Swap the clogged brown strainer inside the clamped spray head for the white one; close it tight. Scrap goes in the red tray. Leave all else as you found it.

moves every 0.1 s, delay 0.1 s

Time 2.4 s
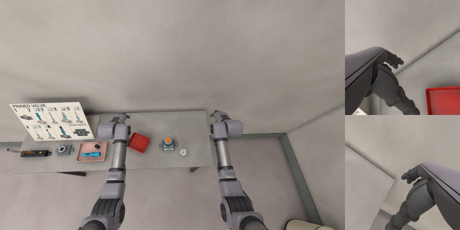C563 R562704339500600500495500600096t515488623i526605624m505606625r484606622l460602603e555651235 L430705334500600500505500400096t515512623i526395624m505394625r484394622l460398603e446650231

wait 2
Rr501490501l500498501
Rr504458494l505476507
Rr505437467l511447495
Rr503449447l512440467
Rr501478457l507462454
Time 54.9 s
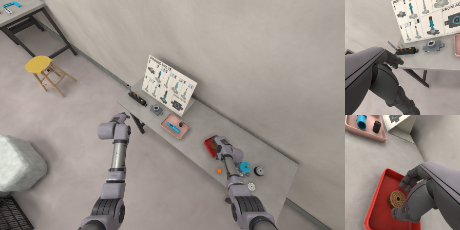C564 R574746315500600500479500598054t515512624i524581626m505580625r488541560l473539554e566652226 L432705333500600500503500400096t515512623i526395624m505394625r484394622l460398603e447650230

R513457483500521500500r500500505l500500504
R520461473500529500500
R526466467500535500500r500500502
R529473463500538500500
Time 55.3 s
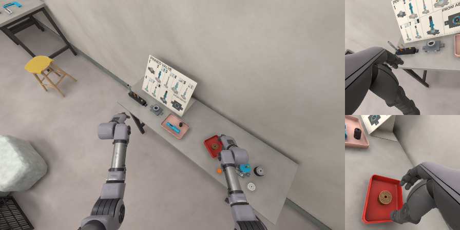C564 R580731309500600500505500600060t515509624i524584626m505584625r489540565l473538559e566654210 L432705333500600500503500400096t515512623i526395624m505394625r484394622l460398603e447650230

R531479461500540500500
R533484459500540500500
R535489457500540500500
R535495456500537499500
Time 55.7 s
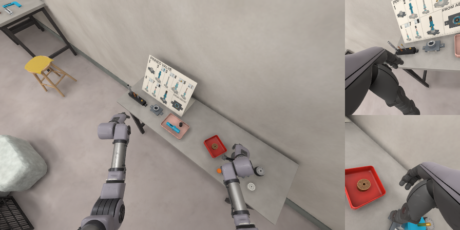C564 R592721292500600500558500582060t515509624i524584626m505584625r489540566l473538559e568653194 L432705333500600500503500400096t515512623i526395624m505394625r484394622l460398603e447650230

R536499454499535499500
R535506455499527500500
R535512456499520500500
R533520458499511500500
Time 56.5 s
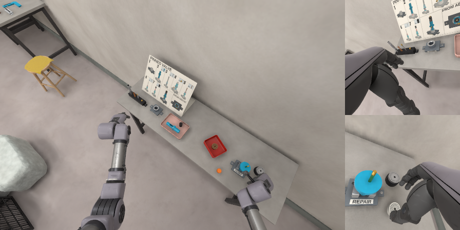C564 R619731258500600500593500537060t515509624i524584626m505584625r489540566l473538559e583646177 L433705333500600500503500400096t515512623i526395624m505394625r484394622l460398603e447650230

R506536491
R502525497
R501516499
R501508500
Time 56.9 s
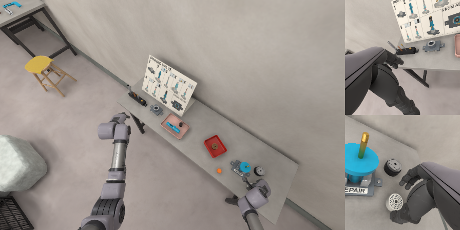C564 R622747253500600500593500537060t515509624i524584626m505584625r489540566l473538559e581649183 L432705333500600500503500400096t515512623i526395624m505394625r484394622l460398603e447650230

hold
R500500500
hold
hold
hold
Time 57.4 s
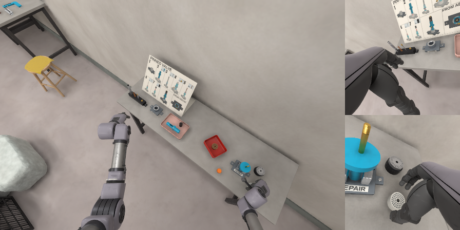C564 R623748253500600500593500537060t515509624i524584626m505584625r489540566l473538559e581649183 L433705333500600500503500400096t515512623i526395624m505394625r484394622l460398603e447650230

R501507499t500504500i500497500m500497500
R502514498t500508500i499494500m500493500
R502516498t500510500i499491500m500490500
R501513499t500511500i499490500m500489500
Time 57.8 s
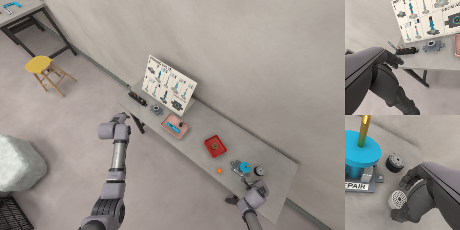C564 R623752253500600500593500537050t515514624i523580626m505579625r489540566l473538559e581650185 L432705333500600500503500400096t515512623i526395624m505394625r484394622l460398603e447650230

R500508500t500506500m500497500
Rt500504499i500497499m500498499r500500499
Rt500509498i500496499m500496499r500500497l500500498
Rt501513497i500494498m500493498
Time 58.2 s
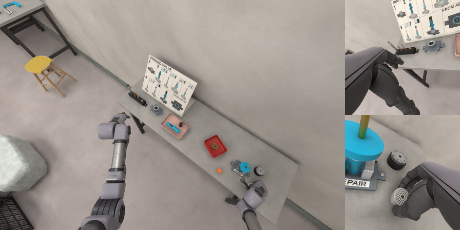C564 R623755253500600500593500537037t515521624i523573625m505573625r489540565l473538559e580650188 L433705333500600500503500400096t515512623i526395624m505394625r484394622l460398603e447650230

Rt501509499i500495499m500495499r500500497l500500498
Rt501510498i500494499m500493498r500500497l500500498
Rl500500498
R500499500t501512498m500493499r500500497l500500498
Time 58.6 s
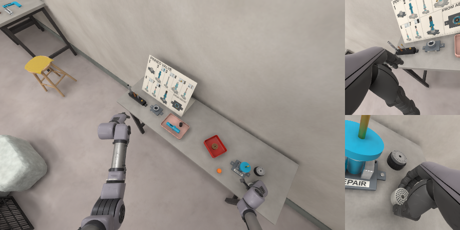C564 R623755253500600500593500537034t515522624i523571625m505572625r489540561l473538556e580650188 L433705333500600500503500400096t515512623i526395624m505394625r484394622l460398603e447650230

R500492500500499501500i500494499l500500498
R500482500500497500500r500501497l500501498
R499470503500489500500t501513497m500493498l500501498
R497460507500480500500r500501498l500501498
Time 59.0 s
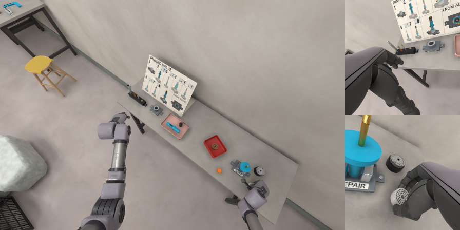C564 R623748253500600500590500543034t515522624i523571625m505572625r488541558l473539553e582648182 L432705333500600500503500400096t515512623i526395624m505394625r484394622l460398603e447650230

R495455513500472500500t501514497i499493499m500492498r500501498l500501498
R492454519500467500500t501516496m500491497r500501499
R489459525500465500500r500501499l500501499
R488464529500465500500i499492498r500501499
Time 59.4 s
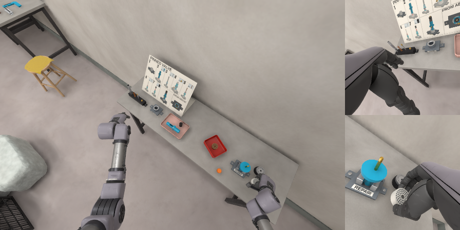C564 R620731259500600500567500574033t515523624i523571625m505572625r488542556l472540551e589642173 L433705333500600500503500400096t515512623i526395624m505394625r484394622l460398603e447650230

R486469533500466500500
R485474536500468500500
R487483533501476501500
R489493526500484501500
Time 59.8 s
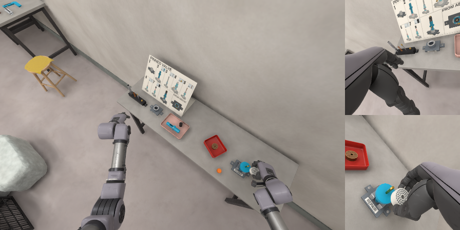C564 R614719274500600500524500597033t515523624i523571625m505572625r488543555l472540551e599639176 L433705333500600500503500400096t515512623i526395624m505394625r484394622l460398603e447650230

R493501516500490500500
R496506509500494500500
hold
R500502501
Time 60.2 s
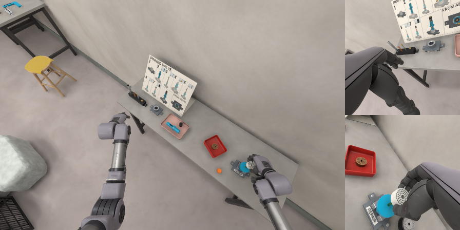C564 R612720279500600500514500599033t515523624i523571625m505572625r488543555l472540551e599641180 L433705333500600500503500400096t515512623i526395624m505394625r484394622l460398603e447650230

hold
hold
R500502498
R501505497
R500507498
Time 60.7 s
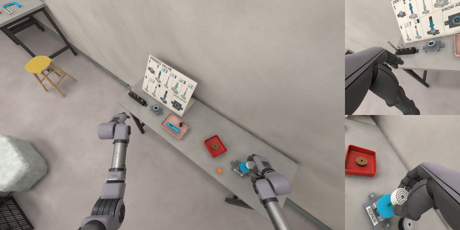C564 R612720279500600500514500599033t515523624i523571625m505572625r488543555l472540551e599641180 L433705333500600500503500400096t515512623i526395624m505394625r484394622l460398603e447650230

R500506500
R500507500
R500509500
R500514500
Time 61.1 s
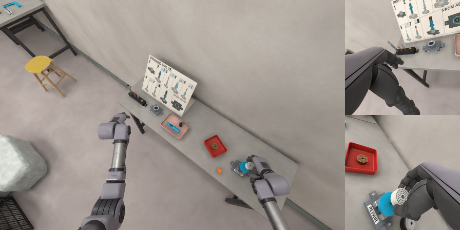C564 R612724278500600500514500599033t515523624i523571625m505572625r488543555l472540551e597642181 L433705333500600500503500400096t515512623i526395624m505394625r484394622l460398603e447650230

R500518500
R500518500
R500516500t503516497i499493499
R501513500
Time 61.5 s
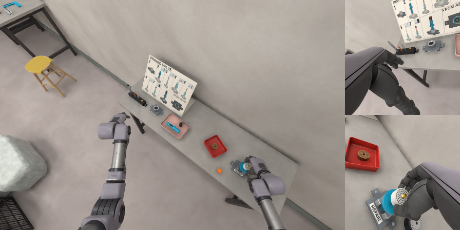C564 R612731278500600500514500599033t515523624i523571625m505572625r488543555l472540551e593645185 L433705333500600500503500400096t515512623i526395624m505394625r484394622l460398603e447650230

R500509500
R500505500
hold
hold
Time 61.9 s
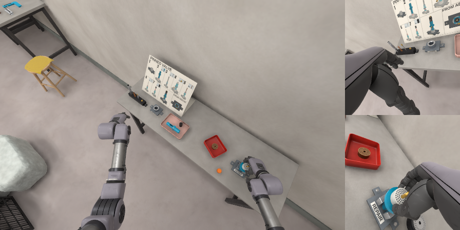C564 R612734279500600500514500599033t516523624i523571625m505571625r488543555l472540551e592646186 L433705333500600500503500400096t515512623i526395624m505394625r484394622l460398603e447650230

Rt500512497i500494499m500494498
R500501499500499500500t500504499i500498499m500498499
Rt500499500i500501500m500501500
hold
Rt500499500i500501500m500501500
Ri500501500m500501500
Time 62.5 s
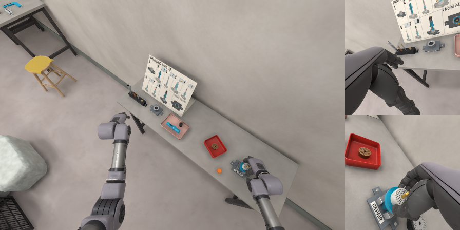C564 R612734278500600500513500599037t516521624i523572625m505573625r488543555l472540551e592646186 L433705333500600500503500400096t515512623i526395624m505394625r484394622l460398603e447650230

Rt500497500i500503500m500503500
R500498500t500494500i501506500m500506500r500499503l500499502
R500492500t499491500i501509500m500509500r500499505l500499504
R501486500t499489500i501511500m500511500r500499505l500499504
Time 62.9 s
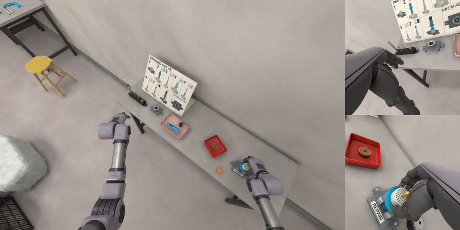C564 R612734278500600500513500599043t516518624i523576625m505576625r488542556l472540551e592646186 L432705333500600500503500400096t515512623i526395624m505394625r484394622l460398603e447650230

R508487499t499489500i501511500m500511500r500499506l500499505
R516494499500502500500t500489500i501511500m500511500r500499505l500499504
R529506497500505500500t500491500i501508500m500508500r500499504l500499504
R539517495500507500500r500499503
